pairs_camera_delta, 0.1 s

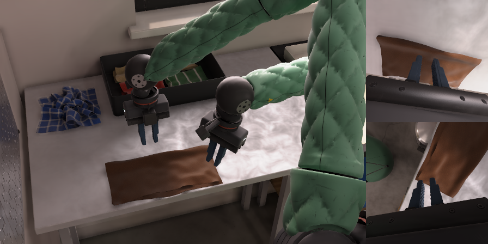R 80 94 1197, -19 74 64, -82 -48 32, 13. L -92 44 1260, 3 80 61, 96 -20 22, 22. Camera 943, 0 -75 -66

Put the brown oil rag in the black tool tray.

R: position x=-12 y=+3 z=-1 rotation rx=+2.4 ry=-5.0 rz=-6.4 | L: position x=+3 y=+3 z=+4 rotation rx=+0.0 ry=-0.2 rz=+0.3
